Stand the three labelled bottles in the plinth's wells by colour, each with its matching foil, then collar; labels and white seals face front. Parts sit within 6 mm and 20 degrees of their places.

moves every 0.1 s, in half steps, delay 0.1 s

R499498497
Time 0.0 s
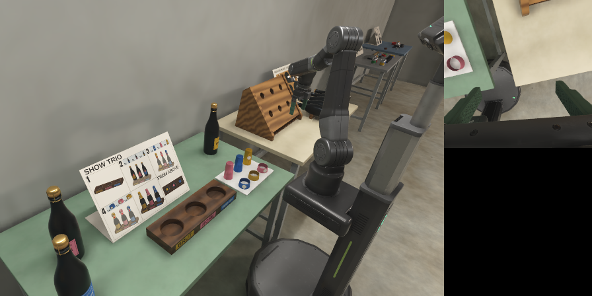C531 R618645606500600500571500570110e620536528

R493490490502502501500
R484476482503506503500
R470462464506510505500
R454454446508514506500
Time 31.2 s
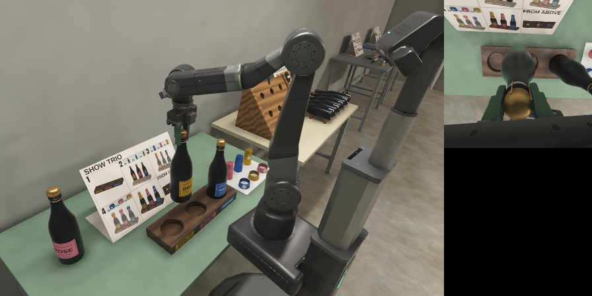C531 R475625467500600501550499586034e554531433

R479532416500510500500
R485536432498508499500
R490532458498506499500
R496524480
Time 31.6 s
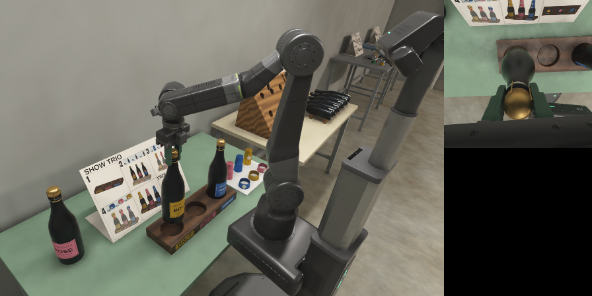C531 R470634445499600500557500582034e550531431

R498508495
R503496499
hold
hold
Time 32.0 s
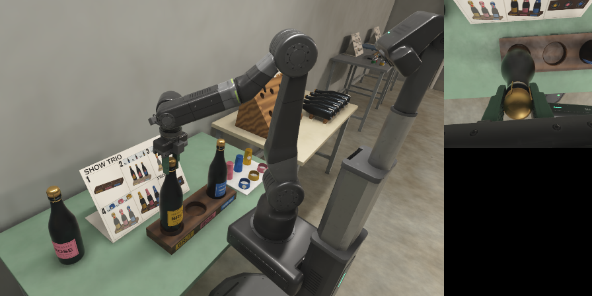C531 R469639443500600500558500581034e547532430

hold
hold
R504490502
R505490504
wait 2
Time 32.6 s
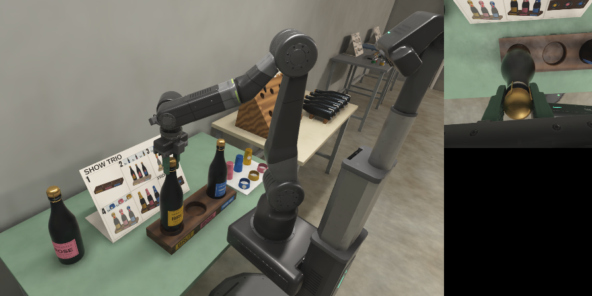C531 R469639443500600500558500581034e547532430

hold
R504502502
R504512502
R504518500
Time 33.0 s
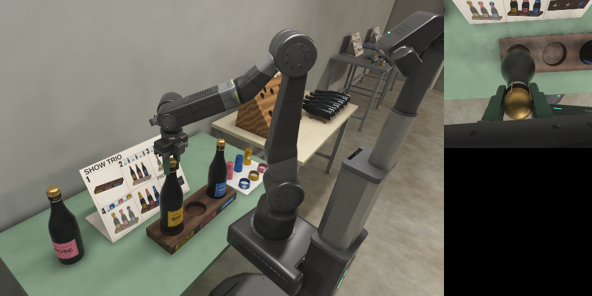C531 R469641443499600500558500581034e547532430

R504518500
R504518500
R504514502
R502510501
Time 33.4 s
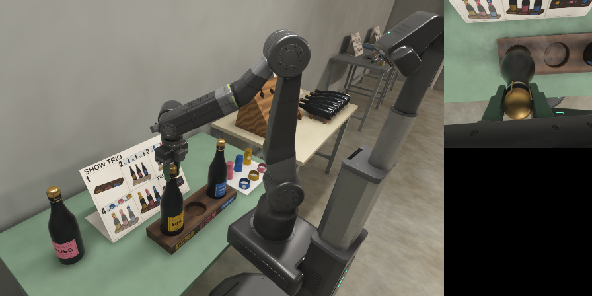C531 R470647443499600500558500581034e543532430

R502506501
R504498500
hold
hold
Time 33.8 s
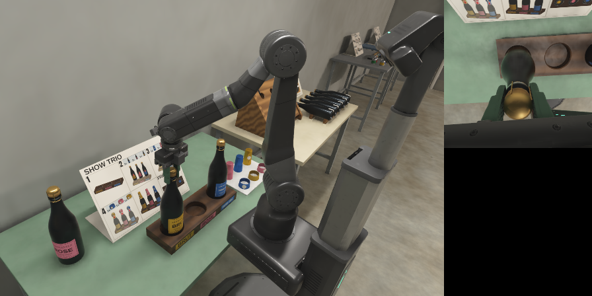C531 R469650444499600500558500581034e541533430

hold
R503502499501500498540
R503502499501500498540
R504502502500500500540
R504502502500500500540
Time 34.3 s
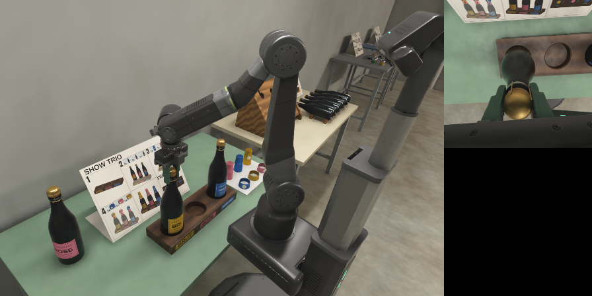C531 R469650443499600501558500581034e540533430

R503500499501500498534
hold
R502500501
hold
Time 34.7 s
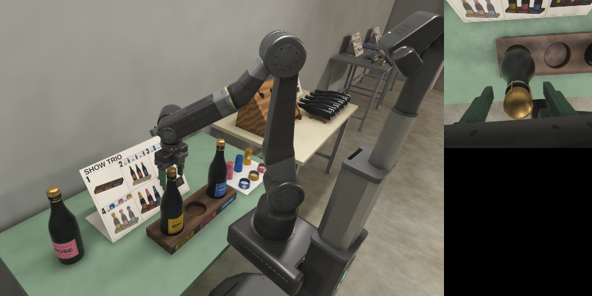C531 R470650443500600501558499581074e540533430

hold
R502498501
hold
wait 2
R502478501499502502500
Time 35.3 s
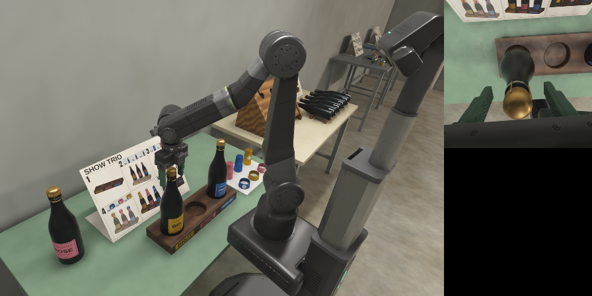C531 R470650443500600501558499581076e540533430

R500452500497506501500
R496428500498512499500
R483416499500518500500
R462418492500524500500
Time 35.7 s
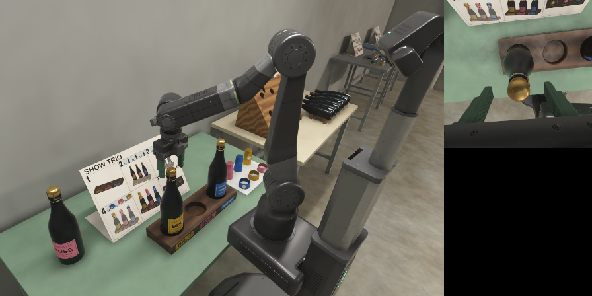C531 R469638443500600500564500577076e546532430

R440430482500528500500
R420446472500528500500
R409458467500528500500
R404466465498528499500
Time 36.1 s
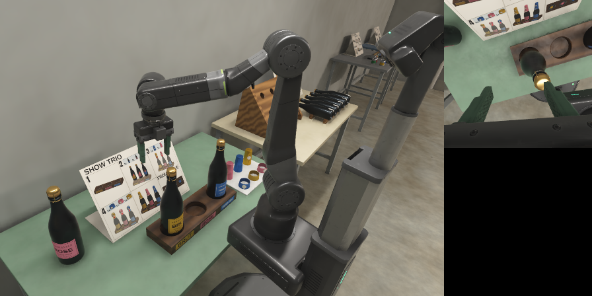C531 R454624438500600500578500562076e543532429

R402472464498528499500
R402480464500526500500
R403484462499526502500
R403490462499526502500
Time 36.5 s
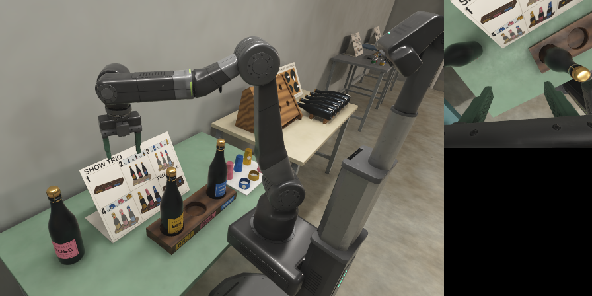C531 R432618430501600500589499545076e524538426

R402496464499526502500
R402504464499524502500
R403510467499524502500
R405520468500526500500
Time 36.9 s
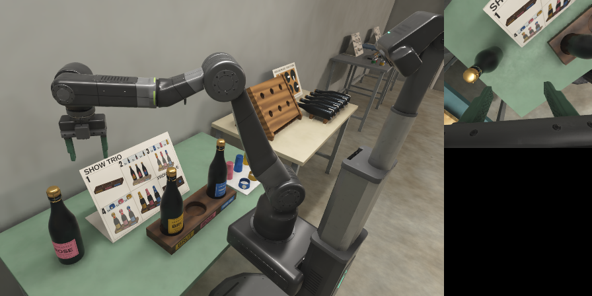C531 R410618422500600500596500526076e505548421

R407532468500526500500
R414546472499524502500
R429554477499522502500
R456552486501516503500
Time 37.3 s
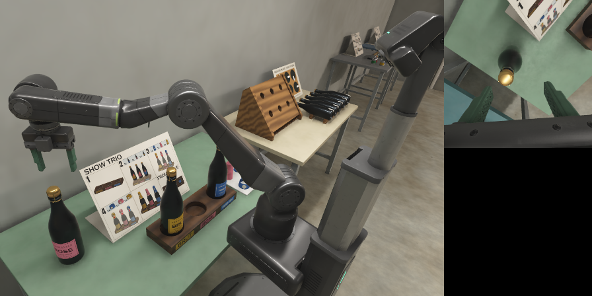C531 R392625415501600500600499509076e485566416

R481542494501508503500
R496520498499504502500
hold
hold
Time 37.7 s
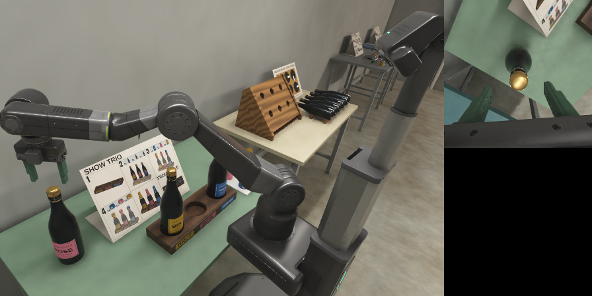C531 R385634413500600500600500501076e478574415

R503498499
R503500499
R505512498
R508528497500500500478
R506548496
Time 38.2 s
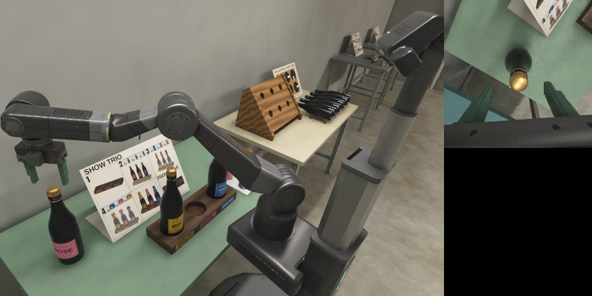C531 R386636413500600500600500501076e478574414

R503560497
R503558499
R504548502
R504532502
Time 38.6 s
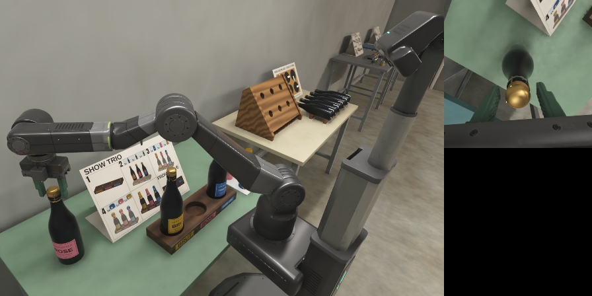C531 R386649412500600500600500501054e478575414

R504518502502500501460
R503508499502500501460
R503504499500500500466
hold
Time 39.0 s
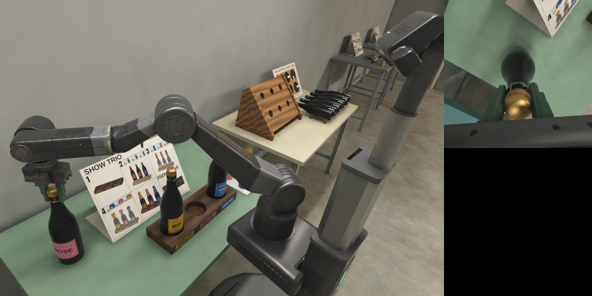C531 R386652413500600500600500501034e477576414

hold
R503488499
R504470500
R504444500
R504420500
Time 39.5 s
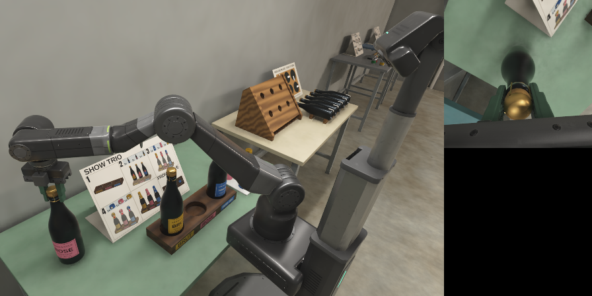C531 R386652413501600500600499501034e477576414

R502428501
R502440501
R503460499
hold
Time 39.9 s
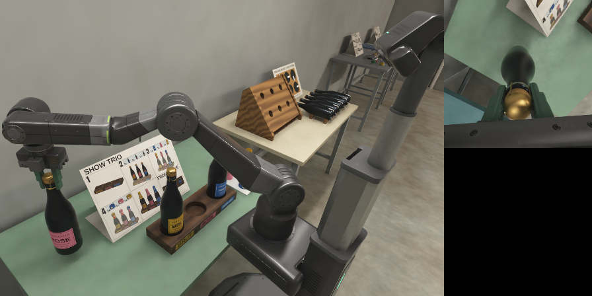C531 R386640413501600500600499501034e478574414

hold
hold
hold
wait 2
R506486501
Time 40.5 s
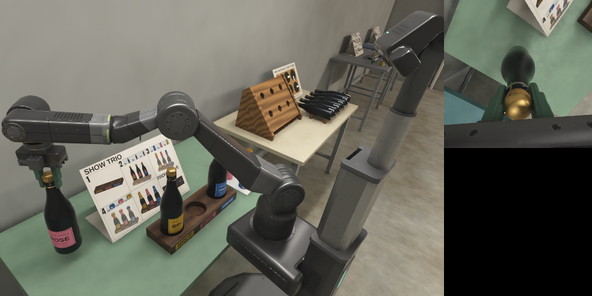C531 R386638413500600500600500501034e479573414

hold
hold
hold
R513474501500498500500
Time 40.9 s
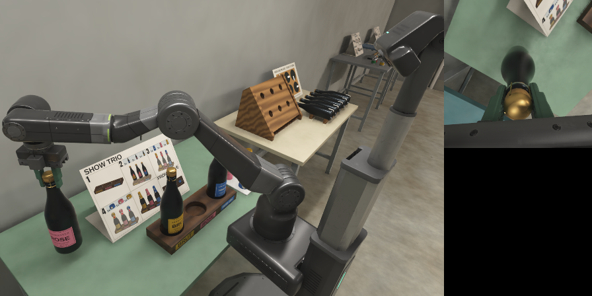C531 R386638413500600500600500501034e479573414

R526458505500494500500
R543442511499490502500
R557432519499486502500
R570426530500484500500
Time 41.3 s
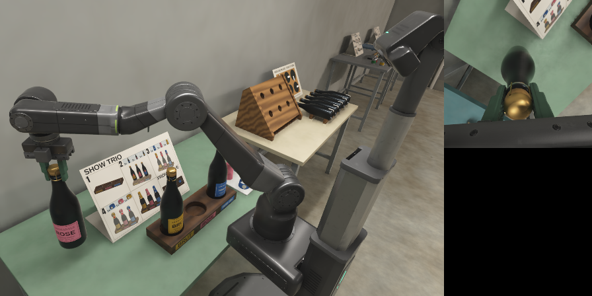C531 R392631414499600500600501506034e484567415

R577428537501482498500
R579434545500482500500
R580440552500482500500
R579450562500482500500
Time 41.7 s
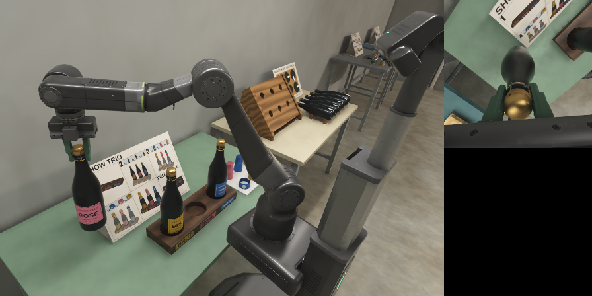C531 R408618424500600500598500520034e499552420

R577458568502480501500
R575466572500480500500
R577472572500482500500
R578480575500482500500
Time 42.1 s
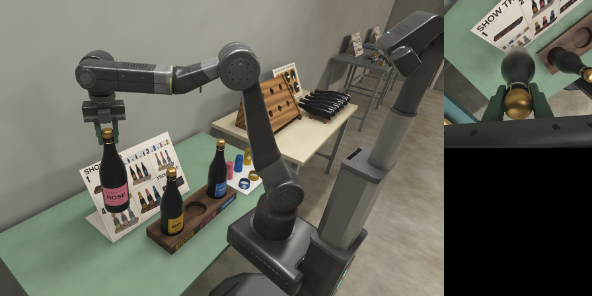C531 R424612439500600500594500534034e514542427

R575484576500482500500
R578488575499482497500
R579494573500482500500
R580502570500482500500
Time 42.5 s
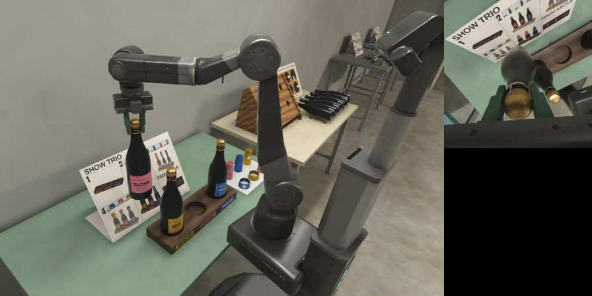C531 R441611456500600500588500547034e528537433

R583506564500480500500
R587514555499480497500
R591520546499480497500
R594528534499480497500
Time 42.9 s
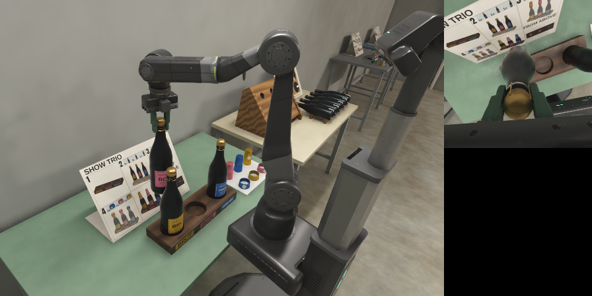C531 R459616470499600500580501560034e540533435

R593534523500480500500
R592542507498480499500
R589546497499480497500
R577546489499484497500
